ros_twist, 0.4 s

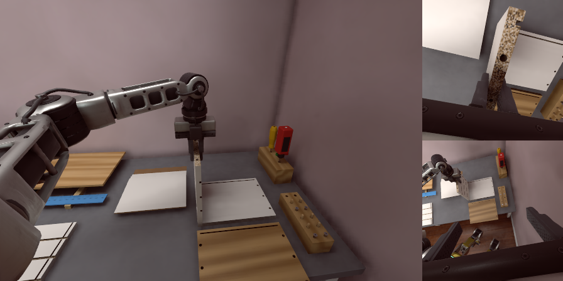R 367 -108 1414, 43 37 -83, 65 -76 0, 110. L 499 331 957, 0 0 -100, 62 -78 0, 15. Base. Head 31 27. Camera 119 48 1246, 76 46 -45, 52 -86 0

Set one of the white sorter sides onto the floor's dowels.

right_twist: {linear: {x: 0.000, y: 0.000, z: 0.000}, angular: {x: 0.00, y: 0.00, z: 0.00}}
right_gripper: {position: 0.110}
left_twist: {linear: {x: -0.001, y: -0.001, z: -0.006}, angular: {x: 0.00, y: 0.00, z: 0.00}}
left_gripper: {position: 0.045}
cmd_vel: {linear: {x: 0.000, y: 0.000}, angular: {z: 0.000}}
head: {pan: 0.00, tilt: 0.00}
